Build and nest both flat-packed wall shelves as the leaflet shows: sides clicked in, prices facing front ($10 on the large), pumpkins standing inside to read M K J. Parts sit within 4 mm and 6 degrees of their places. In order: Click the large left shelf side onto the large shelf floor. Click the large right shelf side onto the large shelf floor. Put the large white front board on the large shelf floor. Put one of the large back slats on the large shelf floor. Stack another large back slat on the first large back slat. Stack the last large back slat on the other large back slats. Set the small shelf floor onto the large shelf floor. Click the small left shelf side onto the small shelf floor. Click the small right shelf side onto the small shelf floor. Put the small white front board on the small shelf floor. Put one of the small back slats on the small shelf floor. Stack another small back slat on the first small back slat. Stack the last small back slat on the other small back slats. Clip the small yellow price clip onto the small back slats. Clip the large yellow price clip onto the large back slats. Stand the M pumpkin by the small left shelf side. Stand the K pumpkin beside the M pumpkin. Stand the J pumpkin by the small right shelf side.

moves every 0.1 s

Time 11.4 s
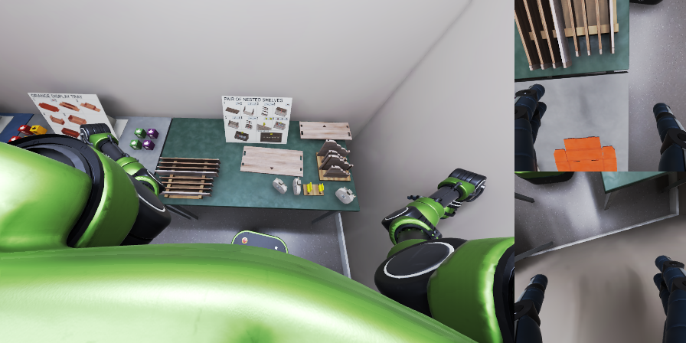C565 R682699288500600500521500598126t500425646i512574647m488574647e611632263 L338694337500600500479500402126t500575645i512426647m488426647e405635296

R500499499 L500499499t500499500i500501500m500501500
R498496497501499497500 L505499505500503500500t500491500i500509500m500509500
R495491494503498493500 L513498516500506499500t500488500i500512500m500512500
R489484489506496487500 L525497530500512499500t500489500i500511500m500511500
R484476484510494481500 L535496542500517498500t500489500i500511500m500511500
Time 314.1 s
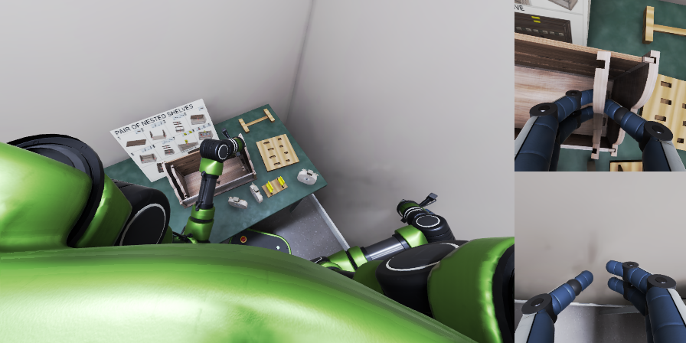C565 R658669285577561518549461422016t500483645i512516646m488516646e548655230 L474674356488591540589492546005t500511644i512488646m488489647e446655247

L513528504
L508519502
hold
hold
hold
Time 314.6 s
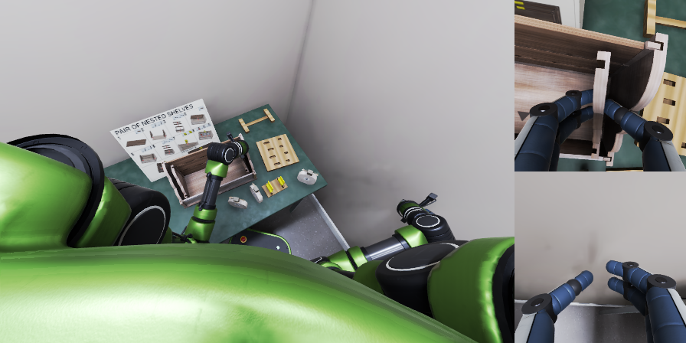C565 R658669285577561518549461422016t500483645i512516646m488516646e548655230 L477681358488591540588491546005t500511644i512488646m488489647e446655247

hold
L500502499500501500500
L500505499500502500500
hold
L499503499t500472484m500529484
L499501499500501500500
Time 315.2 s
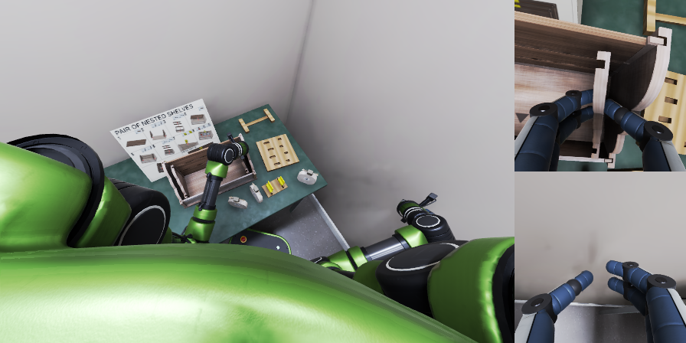C565 R658669285577561518549461422016t500483645i512516646m488516646e548655230 L477682358489591540589492544005t500511644i512488646m488489647e446655247

hold
hold
hold
L499502499
L499504499
L499505499
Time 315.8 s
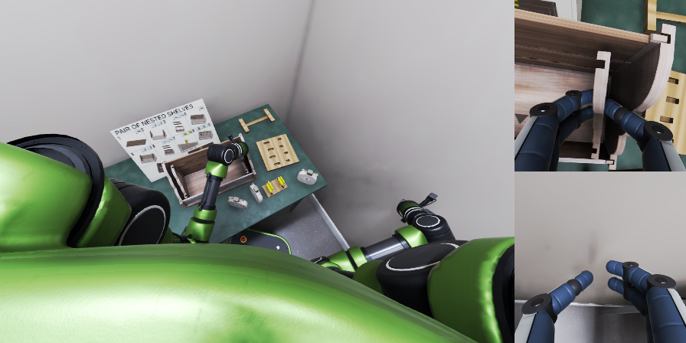C565 R658669285577561518549461422016t500483645i512516646m488516646e548655230 L477683358489591540590492544005t500511644i512488646m488489647e446655246

hold
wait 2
L500499498
hold
Lt500477489i500523488m500525487
Lt500483493i500519491m500521490
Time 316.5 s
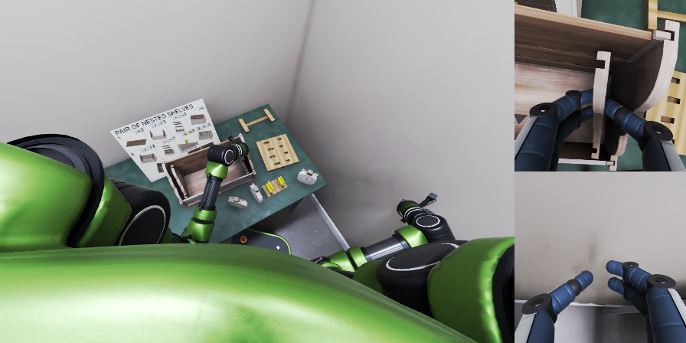C565 R658669285577561518549461422016t500483645i512516646m488516646e548655230 L477684357489591540590492544005t500511645i512488646m488489647e446655246

L500499499501500499500t500488496i500515493m500517492
L500500500502500497500t500490496i500513494m500514493
L500501500502500495500t500491496i500511495m500513494
L501501500503500494500t500491497i500509496m500511495
L501501500502500494500t500492497
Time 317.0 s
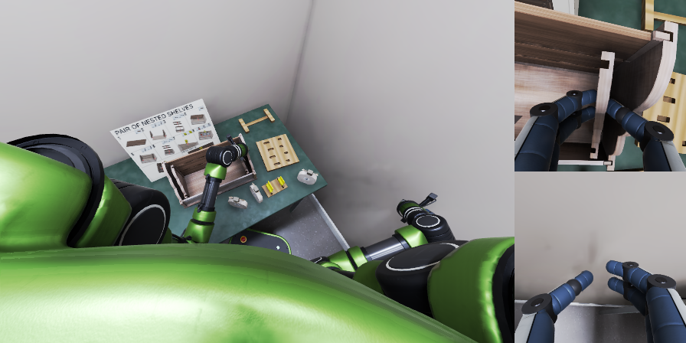C565 R658669285577561518549461422016t500483645i512516646m488516646e548655230 L477684358493590542589487543007t500513646i512489646m488489646e445655245

Li500507497m500509496
L500501499501500498500t500492497i500506497
Li500506498
Lt500493498i500505498m500508497
hold
Lt500495499i500504499m500506498
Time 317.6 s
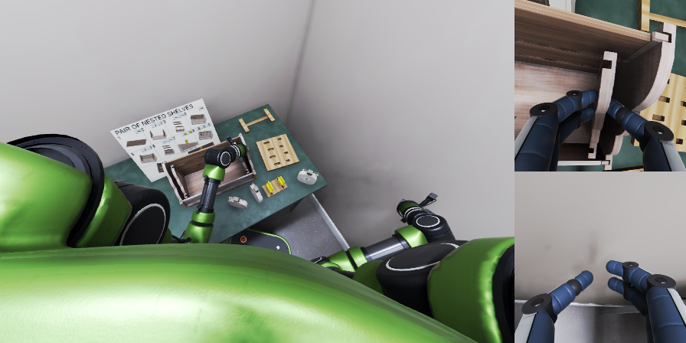C565 R658669285577561518549461422016t500483645i512516646m488516646e548655230 L478684358496590544589483543008t500514646i512489646m488488647e445654244

Lt500498499i500501499m500502499
Lt500501500i500499500m500499500
Lt500502500i500498500m500498500
Lt500504500i500497500m500497500
hold
Li500499500
Lt500504501
Lt500504501
L500500499t500505501
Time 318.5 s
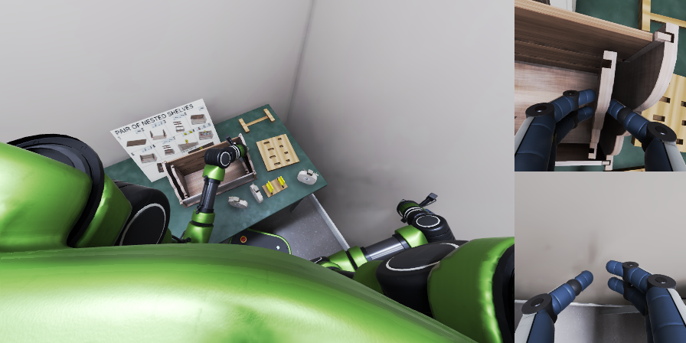C565 R658669285577561518549461422016t500483645i512516646m488516646e548655230 L478684358496590544589483543013t500515645i512486646m488485647e446654243

L499501499
Lt500505501
Lt500505501
hold
hold
L502496494
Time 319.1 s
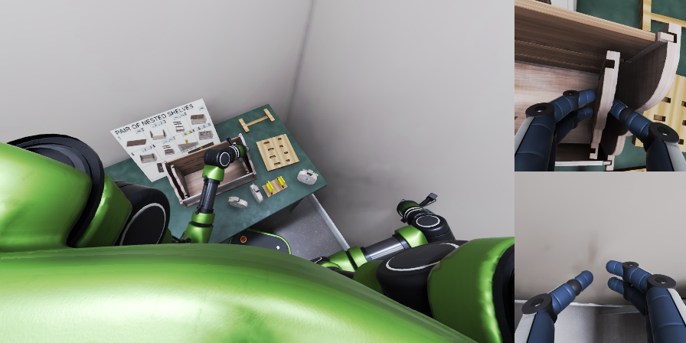C565 R658669285577561518549461422016t500483645i512516646m488516646e548655230 L477684358496590544589483543016t500518646i512486646m488485647e446654243

L503491489
L500489485
L495489485
L491495488t500499500
L491501492t500498500
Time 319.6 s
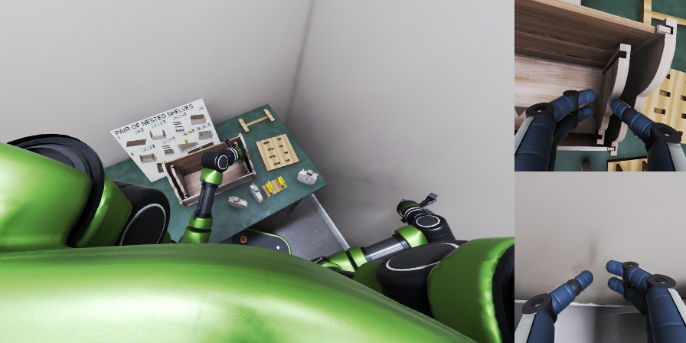C565 R658669285577561518549461422016t500483645i512516646m488516646e548655230 L476681353496590544589483543019t500521646i512486646m488485647e444654239

L496505497t500497500
L501506500t500497499i500499500
L507504502
L510502503
L509503503i500499501
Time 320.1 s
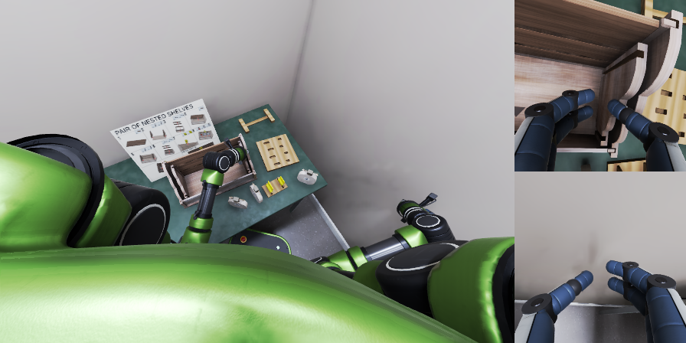C565 R658669285577561518549461422016t500483645i512516646m488516646e548655230 L478683353496590544589483543016t500517645i512485646m488485647e444654239

L507506503
L504508502
L502511501
L500514500
L500515501t500506503
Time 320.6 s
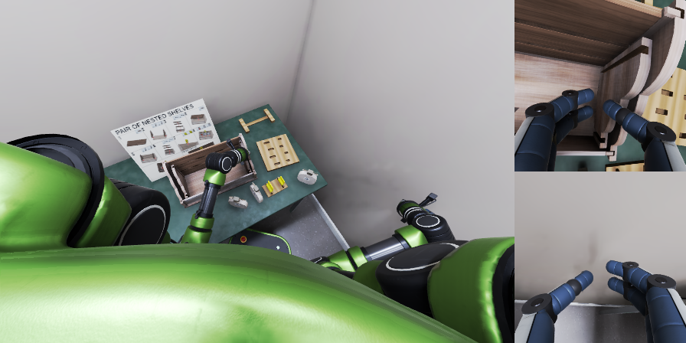C565 R658669285577561518549461422016t500483645i512516646m488516646e548655230 L479686354496590544589483543011t500512643i512484647m488485647e444654240

Lt500508504
L501505501t500508503
L500497500t500508503
L500489499t500507502
L500482498
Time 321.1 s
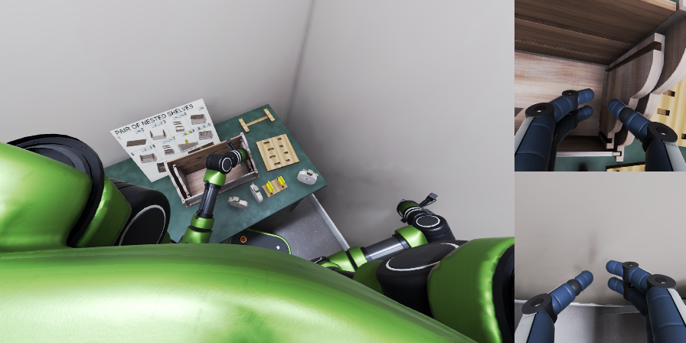C565 R658669285577561518549461422016t500483645i512516646m488516646e548655230 L479686354496590544589483543017t500519647i512484647m488485647e444654239

L501477497
L501474494t500502500
L501473491t500499499
L500480492t500496499
Lt500496499
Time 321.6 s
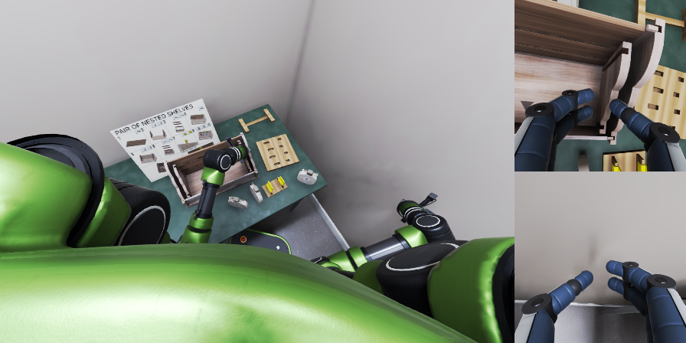C565 R658669285577561518549461422016t500483645i512516646m488516646e548655230 L479677351496590544589483543018t500519646i512484647m488485647e444654240

Lt500497499
hold
hold
hold
hold
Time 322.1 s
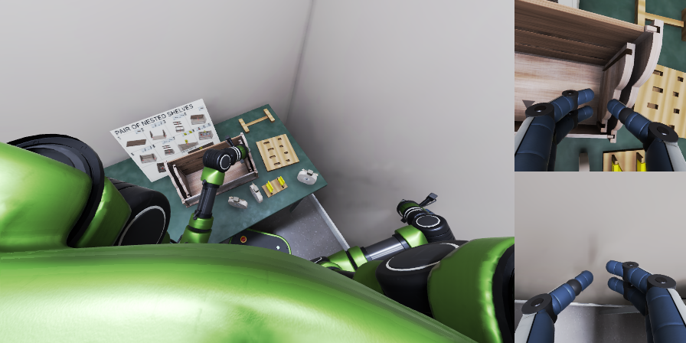C565 R658669285577561518549461422016t500483645i512516646m488516646e548655230 L479677351496590544589483543016t500517646i512484647m488485647e444654239

hold
hold
hold
hold
hold
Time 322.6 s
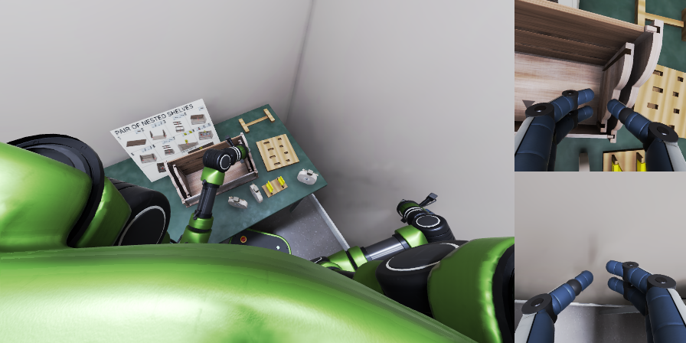C565 R658669285577561518549461422016t500483645i512516646m488516646e548655230 L479677351496590544589483543016t500517646i512484647m488485647e444654240

hold
hold
hold
hold
hold
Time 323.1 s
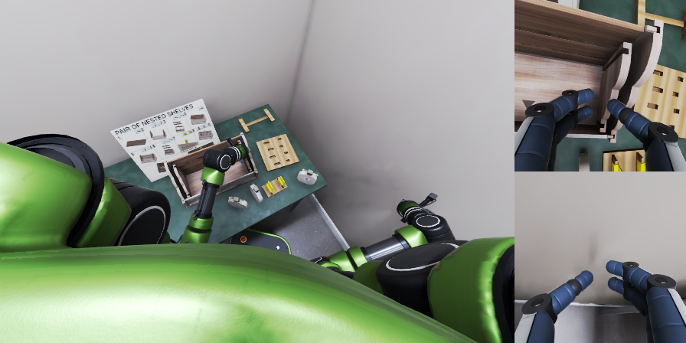C565 R658669285577561518549461422016t500483645i512516646m488516646e548655230 L479677351496590544589483543016t500517646i512484647m488485647e444654240

hold
hold
L497504505
L496509511
L495513511
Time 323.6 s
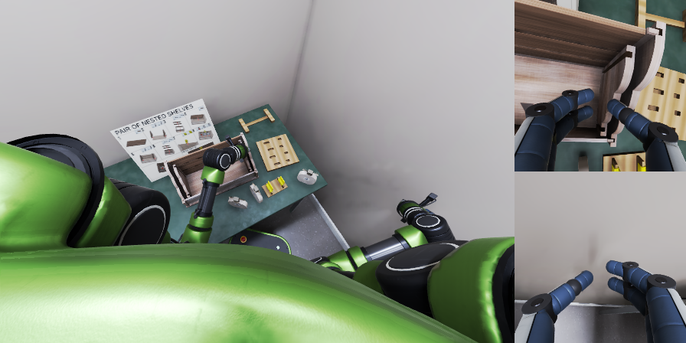C565 R658669285577561518549461422016t500483645i512516646m488516646e548655230 L479678353496590544589483543016t500517646i512484647m488485647e444654241

L497514507
L498513503
L500511501
L503508501
L506507502
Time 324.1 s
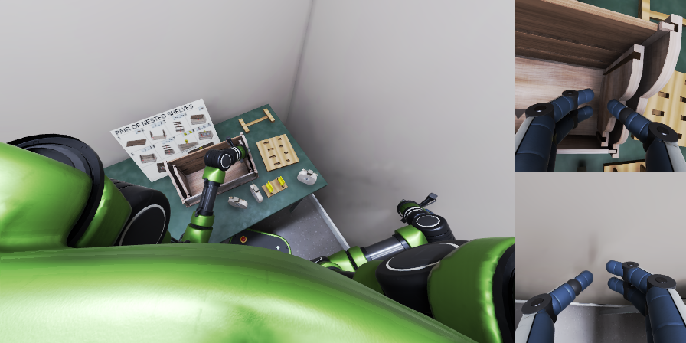C565 R658669285577561518549461422016t500483645i512516646m488516646e548655230 L479683355496590544589483543016t500517646i512484647m488485647e445654241

L505507502
L503508501
L500510500
L500511499
L500512500t500504501
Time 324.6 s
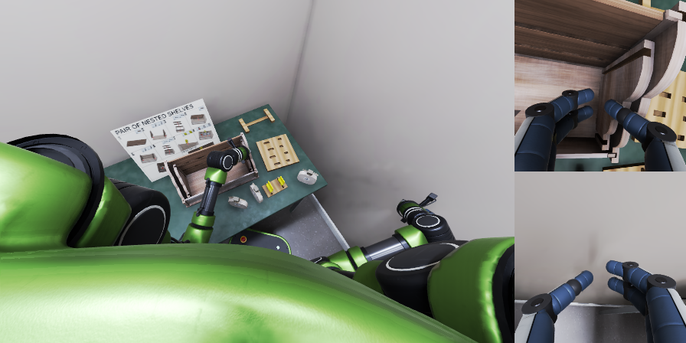C565 R658669285577561518549461422016t500483645i512516646m488516646e548655230 L480686356496590544589483543012t500513644i512484647m488485647e445654242

L500512500
Lt500506502
Lt500507503
L501497500t500507503
L501489499t500507502
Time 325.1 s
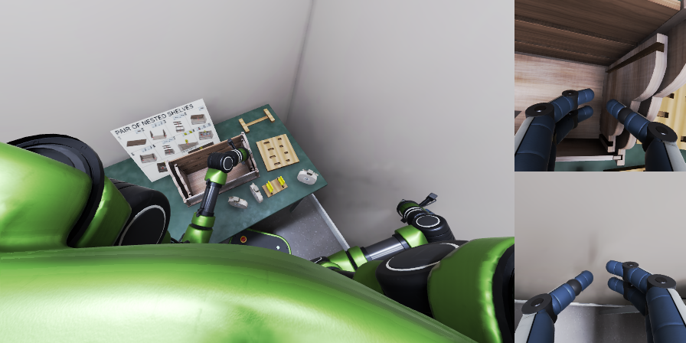C565 R658669285577561518549461422016t500483645i512516646m488516646e548655230 L480688356496590544589483543015t500516646i512484647m488485647e444654241

L501482498
L501476497t500505501
L501473494
L500472491t500499500
L500479492t500497499
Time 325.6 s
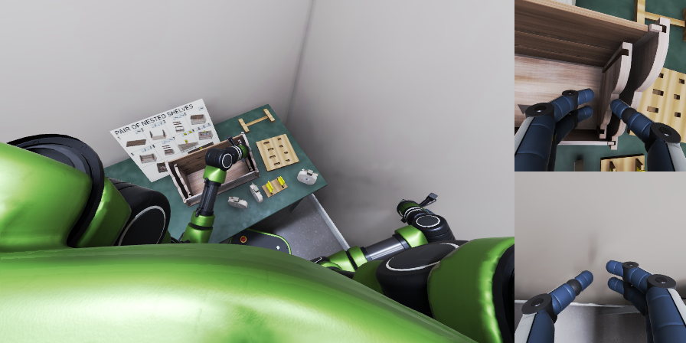C565 R658669285577561518549461422016t500483645i512516646m488516646e548655230 L480678354496590544589483543019t500521647i512484647m488485647e444654242

Lt500496499
L500495497
hold
hold
hold
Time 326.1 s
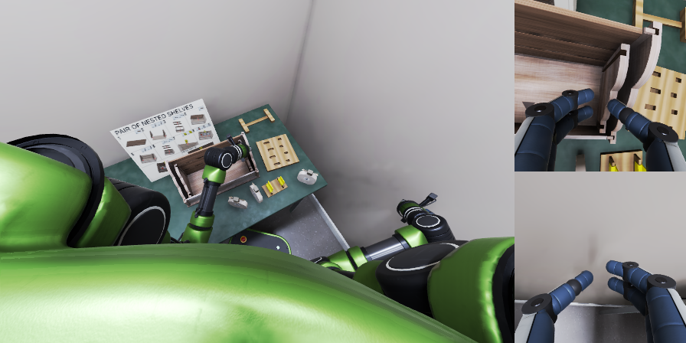C565 R658669285577561518549461422016t500483645i512516646m488516646e548655230 L480676353496590544589483543016t500518646i512484647m488485647e444654241

hold
hold
hold
hold
hold
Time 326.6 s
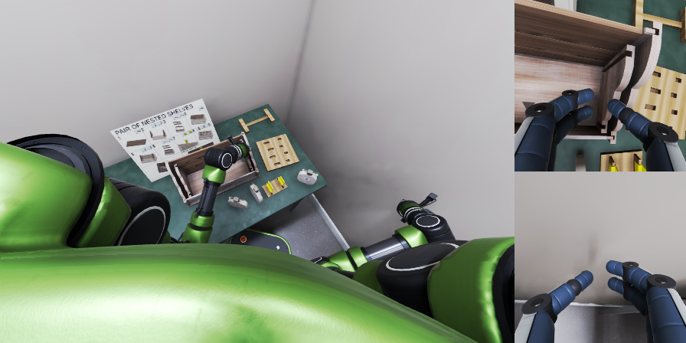C565 R658669285577561518549461422016t500483645i512516646m488516646e548655230 L480676353496590544589483543016t500518646i512484647m488485647e444654241

hold
L499500499
hold
hold
L496505503
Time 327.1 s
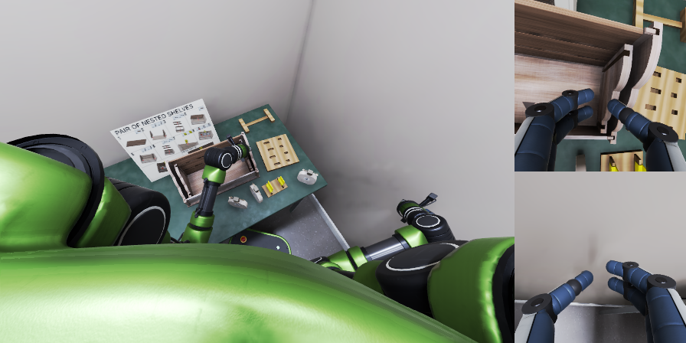C565 R658669285577561518549461422016t500483645i512516646m488516646e548655230 L480677353496590544589483543016t500518646i512484647m488485647e444654241

L494511507
L494514507
L497515504
L499513502
L502510501
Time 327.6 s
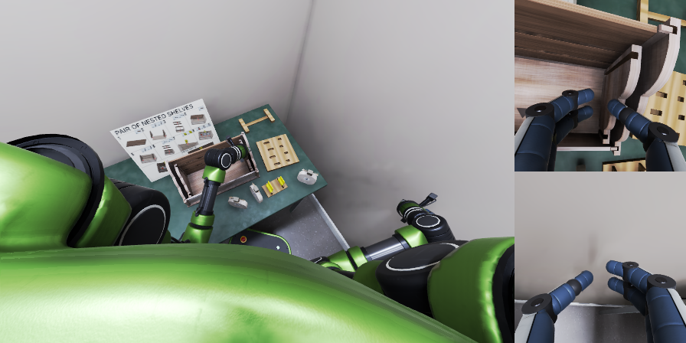C565 R658669285577561518549461422016t500483645i512516646m488516646e548655230 L479682355496590544589483543016t500518646i512484647m488485647e445654242

L506506502
L509503503
L509503504
L508504503
L505506502
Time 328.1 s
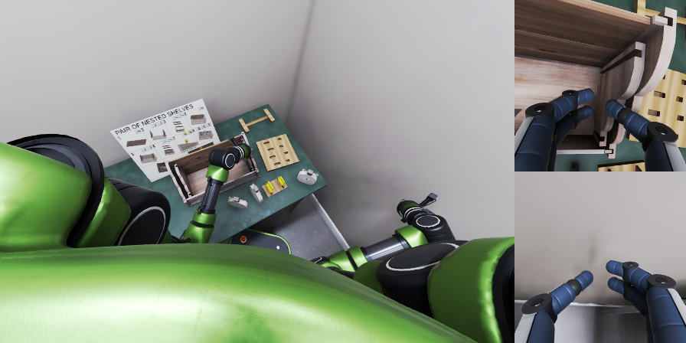C565 R658669285577561518549461422016t500483645i512516646m488516646e548655230 L482684357496590544589483543013t500514644i512484647m488485647e445654244

L502509501
L501512500t500505502
L500514500
L500514500t500508503
L500513500t500508502
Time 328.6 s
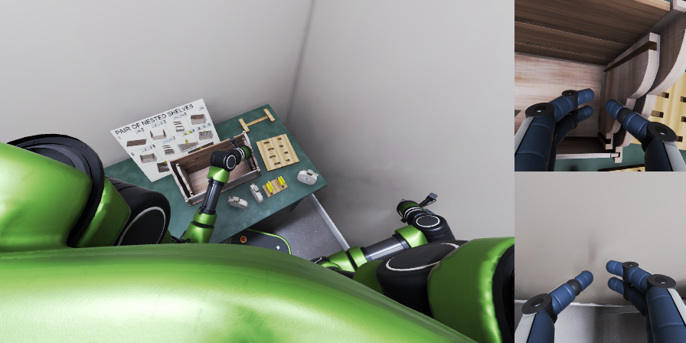C565 R658669285577561518549461422016t500483645i512516646m488516646e548655230 L482688357496590544589483543014t500515645i512484647m488485647e444654243

L500509500
L500505500
L500496499t500505501
L500488499
L500481498t500504501
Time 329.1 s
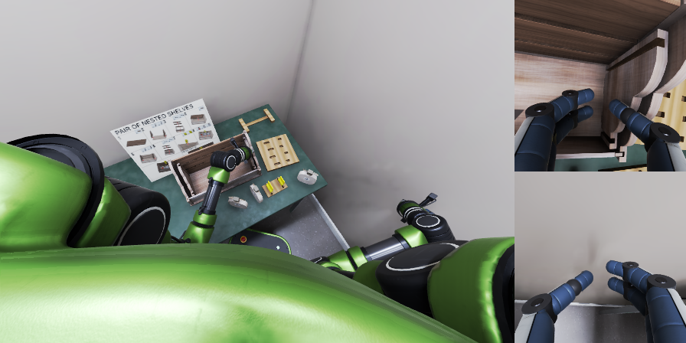C565 R658669285577561518549461422016t500483645i512516646m488516646e548655230 L482687357496590544589483543019t500520646i512484647m488485647e444654243

L501476497t500502501
L501472493
L501471491t500497500
L500478492t500496499
hold
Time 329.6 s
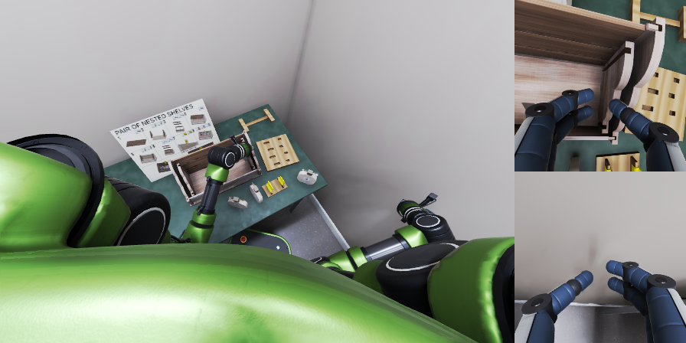C565 R658669285577561518549461422016t500483645i512516646m488516646e548655230 L483677355496590544589483543017t500518646i512484647m488485647e444654244

L499495497
hold
hold
hold
hold
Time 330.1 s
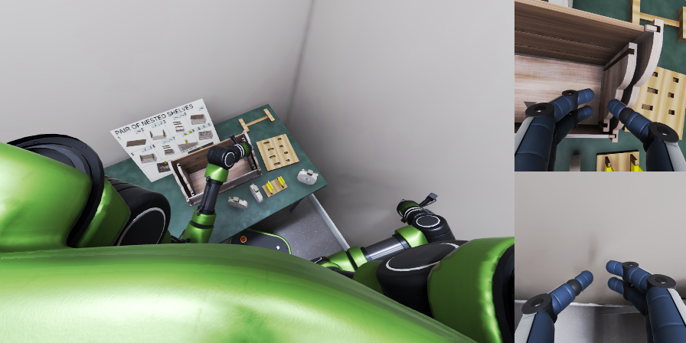C565 R658669285577561518549461422016t500483645i512516646m488516646e548655230 L483677354496590544589483543016t500518646i512484647m488485647e444654243

hold
hold
hold
hold
L503503507501500498500
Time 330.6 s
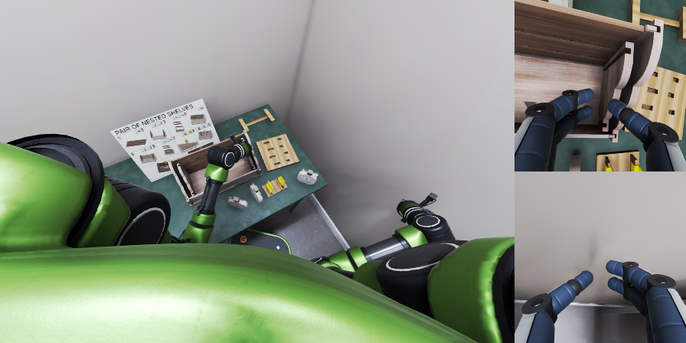C565 R658669285577561518549461422016t500483645i512516646m488516646e548655230 L483677354496590544589483543016t500518646i512484647m488485647e444654243

L506508514502500496500
L506512516502500496500
L504514513502500497500
L502510508
hold
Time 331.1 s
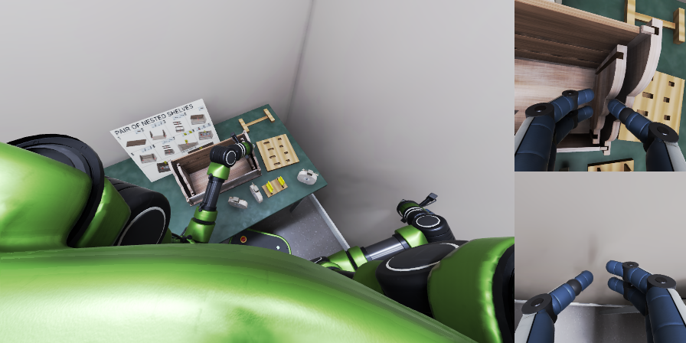C565 R658669285577561518549461422016t500483645i512516646m488516646e548655230 L485681359499589545588479543016t500518646i512484647m488485647e445655246

hold
L499500499
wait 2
L499503499
L499507499
L499510499
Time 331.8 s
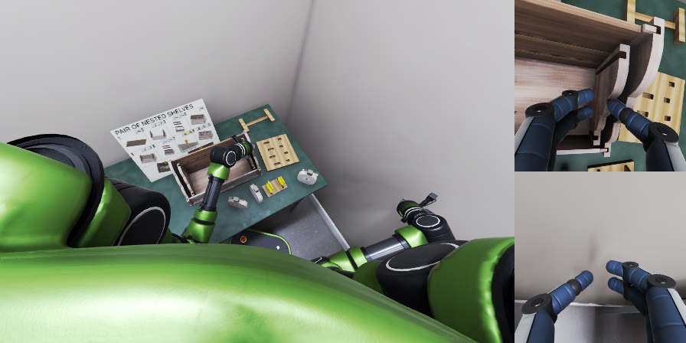C565 R658669285577561518549461422016t500483645i512516646m488516646e548655230 L485682360499589546588479543016t500517646i512484647m488485647e445655246

L499512499
L499513499
L498516499t500499500
L497519500
L497522500
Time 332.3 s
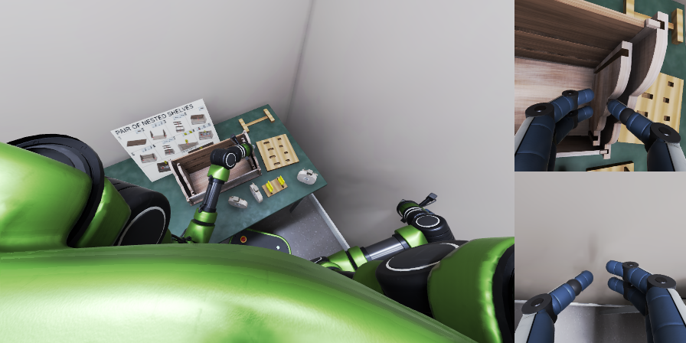C565 R658669286577561518549461422016t500483645i512516646m488516646e548655231 L485683360501588548588476542016t500517644i512484647m488485647e445655246

Lt500499501
hold
Lt500500503
L497521500
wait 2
L497515500t500501503
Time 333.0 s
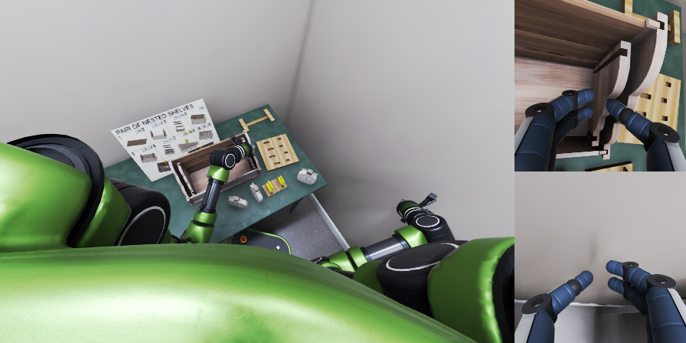C565 R658669286577561518549462422016t500483645i512516646m488516646e548655231 L485683361502587549587474542015t500516644i512484647m488485647e445655246

L497508500
L498501499
L499494498t500500502
L500486495
L500478492
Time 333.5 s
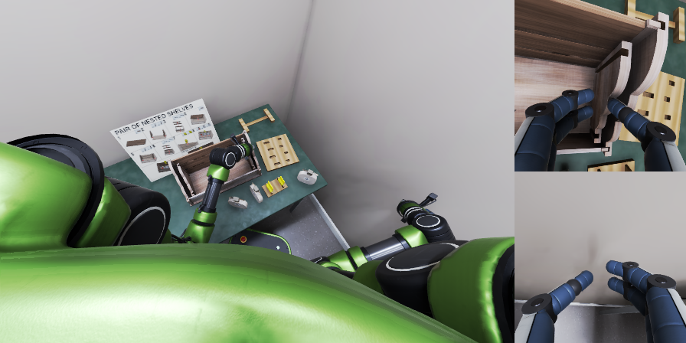C565 R658669285577561518549461422016t500483645i512516646m488516646e548655230 L485682359500589546588478543016t500517647i512484647m488485647e445655244

L500479492t500500499
L500487494t500500498
hold
hold
hold
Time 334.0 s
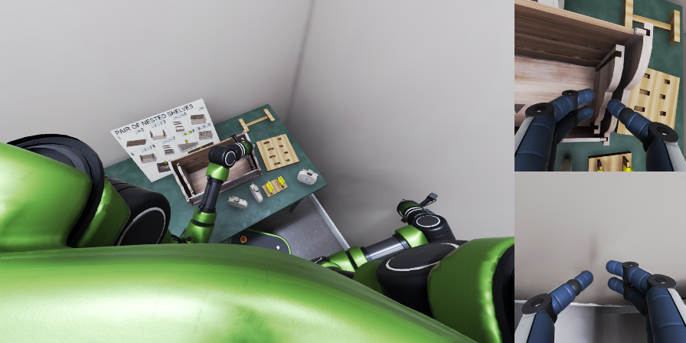C565 R658669285577561518549461422016t500483645i512516646m488516646e548655230 L485677357499589546588479543016t500517646i512484647m488485647e445655245

hold
L488498495497497498500t500499500i500501500
L475496490493495496500
L459493484489492494500
L448492479486490493500
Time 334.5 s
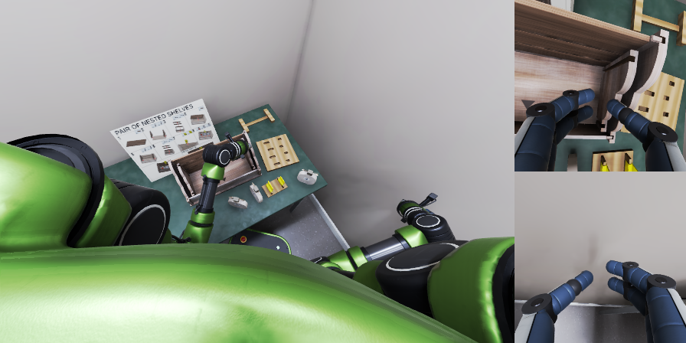C565 R658669285577561518549461422016t500483645i512516646m488516646e548655230 L479676355501591540585478548015t500516645i512485647m488485647e445654243

L441491475484488493500
L437491473483487494500
L436492472483487495500
L435494472484487497500
L436497471484487498500
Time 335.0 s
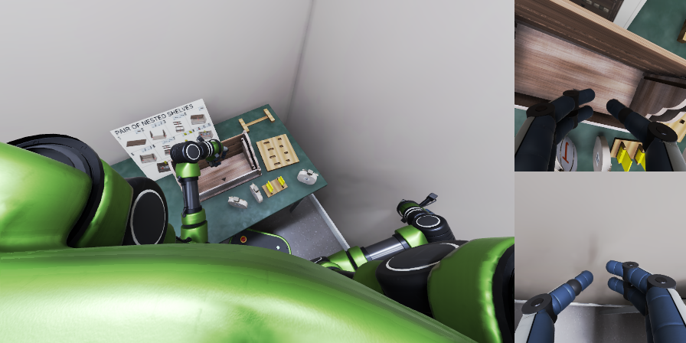C565 R658669285577561518549461422016t500483645i512516646m488516646e548655230 L455673344504598520574484565014t500516645i512485647m488484647e451654243

L436499470484486499500
L437501468484486499500
L438503465485486500500
L440504461486487500500
L443505457486487500500
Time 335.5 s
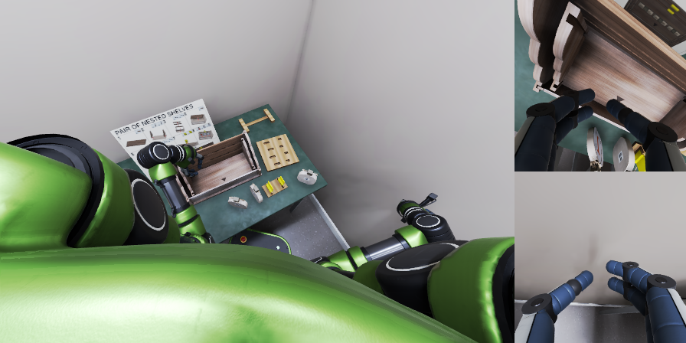C565 R658669285577561518549461422016t500483645i512516646m488516646e548655230 L430674331505600501560497580014t500516645i512485647m488484647e454655248

L447506453488487499500
L450508450491487498500
L450511451495485499500
L448514454498483500500
L445516458500481502500
